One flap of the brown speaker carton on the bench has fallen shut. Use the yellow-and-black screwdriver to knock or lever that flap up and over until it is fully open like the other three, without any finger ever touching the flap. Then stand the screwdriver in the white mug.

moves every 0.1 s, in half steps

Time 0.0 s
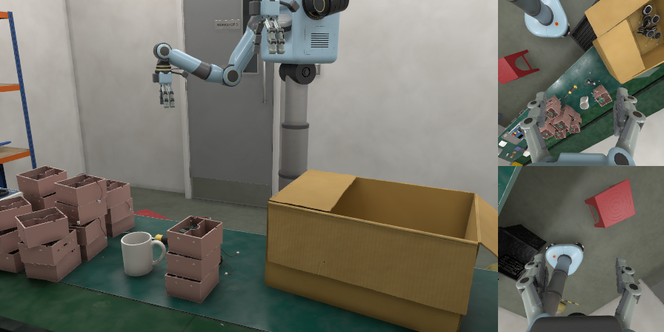C516 R408558681500600499457501590104e475528714 L511504547500600501543501409104e581409555

hold
hold
L499498496499502501500
L496496487499504504500
L493494476497506508500
L490492467496508513500
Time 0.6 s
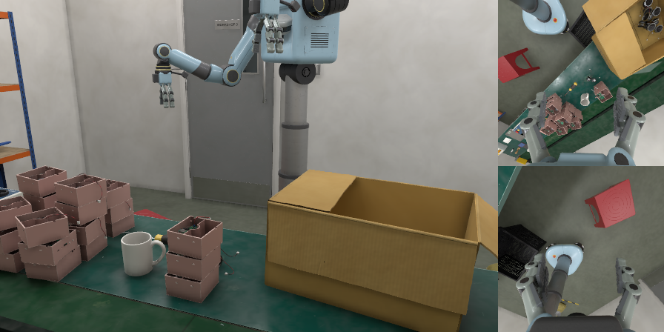C516 R408558681500600499457501590104e475528714 L509503543496600499539501408104e583411554

L490490459496510516500
R501498501 L489490452494512517500
L486490443491512520500
L485490436487514521500
L486492429486514523500
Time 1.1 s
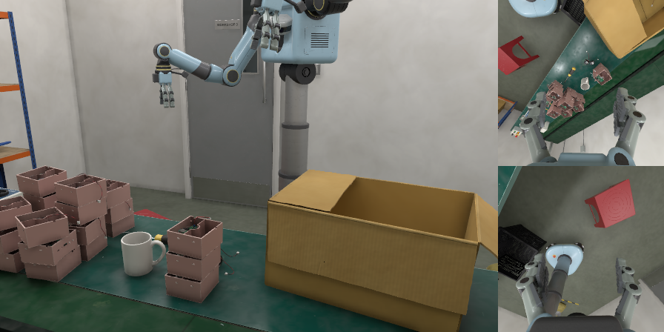C516 R408558681500600499457501590104e475528714 L505500529478597494528500404104e593424550

L486496424486514523500
L489502421484514524500
L490508419483514523500
L489516421482514521500
L485526422479514518500e507616493
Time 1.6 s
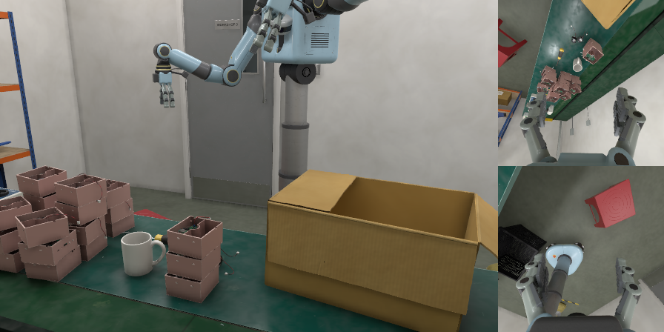C516 R408558681500600499457501590104e475528714 L502502508457589485516491402104e601449546

L480536429479514518500e492624500
Re500500500 L475546435480512514500e477628503
L468556445480512511500
L458564457482514510500
L448576473484516507500
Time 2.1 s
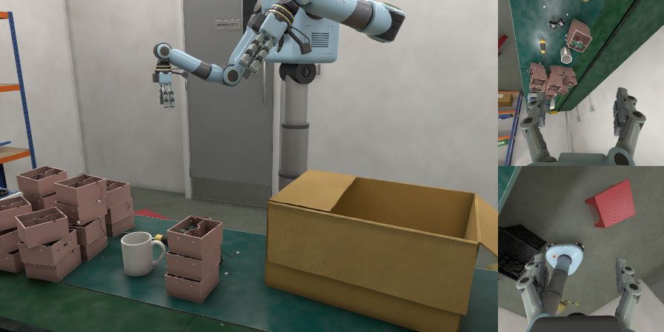C516 R408558681500600499457501590104e475528714 L494516494445580478505476403104e594482547

L435578489486516503500
L424578505486518500500
L411576521487520499500
L404572534490520496500
L402566544496516490500
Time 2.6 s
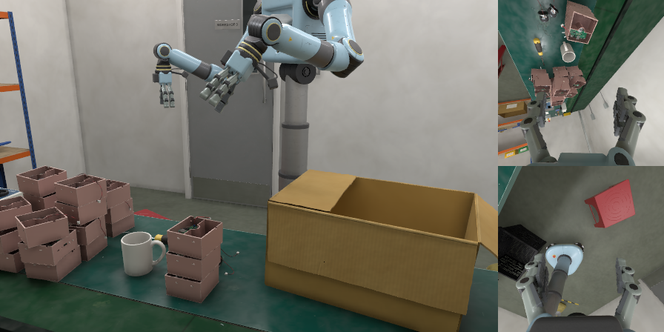C516 R408558681500600499457501590104e475528714 L472536497442579480488467406104e569506556

L402556552500514486500
L401544565504514482500
L399532578506516480500
L402520586504518482500
L414508589506518480500
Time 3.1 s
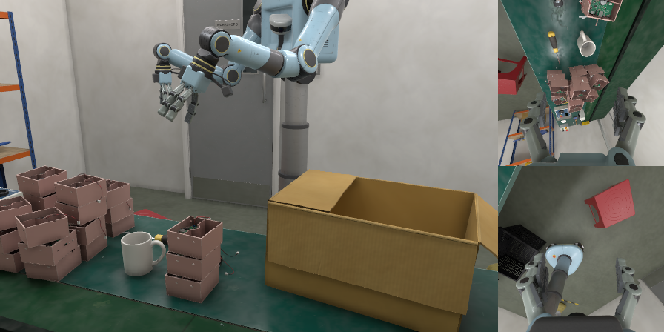C516 R408558681500600499457501590104e475528714 L447545515454588491469474408104e537510568

L439496575510508476500
L473482552514496472500
L500476531517486472500
L513474521516484473500
L514476517513486476500
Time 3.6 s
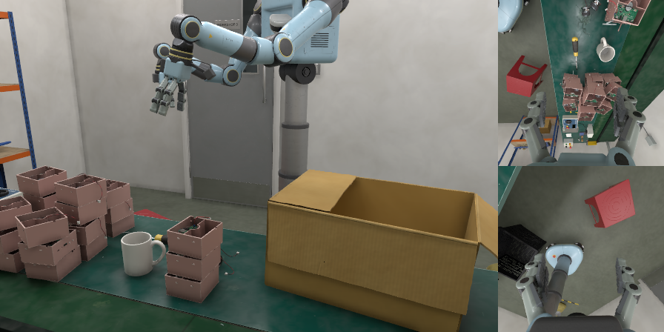C516 R408558681500600499457501590104e475528714 L442541526476597501472494404104e519501573

L511478514510488482500
L507484510507492487500
L504490507503496492500
hold
hold
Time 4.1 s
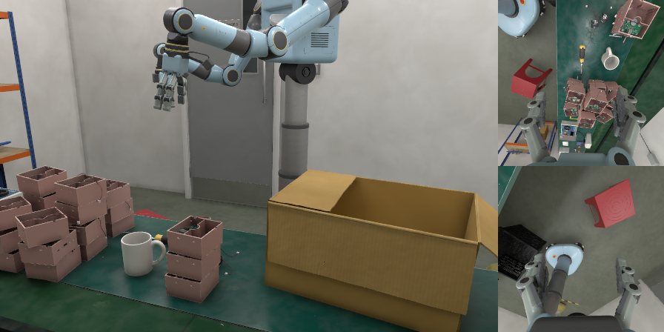C516 R408558681500600499457501590104e475528714 L443538528484599504476500403104e515495573

hold
R500500500 L500500500
R500506500e500510500 L500506500e501510499
R500516500e500518500 L501514501e501518499
R503524500e500526500 L503524500e501528499
R501530501e500532500 L501530499e501532499
R501540501e500540500 L501540501e500540500
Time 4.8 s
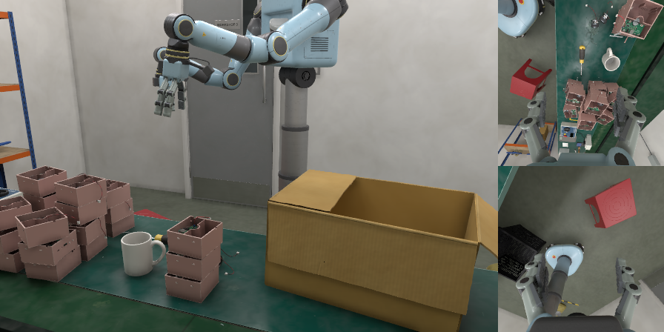C516 R408563681500600499457501590104e475533714 L444543528484599504476500403104e515500573

R500546500e501544501 L501546501e500544500
R500552500e503546500 L500552500e500546500
R500550500e503546500 L500550500e500546500
R503548500e501546501 L500546500e500546500
R501542501e500544500 L501542501e500544500
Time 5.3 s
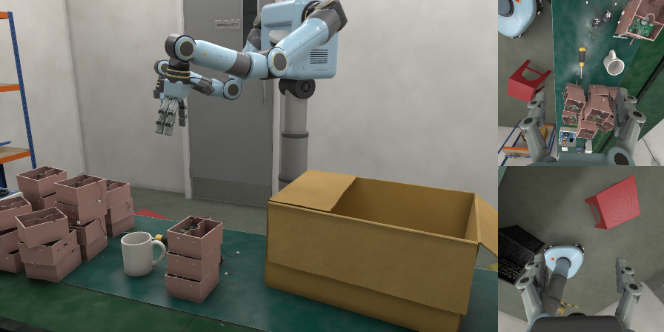C516 R408576681500600499457501590104e476544714 L443556528484599504476500403104e515512573

R501542501e500544500 L501542501e500544500
R500542500e500544500 L501542501e500544500
R500540500e500544500 L500540500e500544500
R500542500e500544500 L500542500e500544500
R500544500e500544500 L500544500e500544500
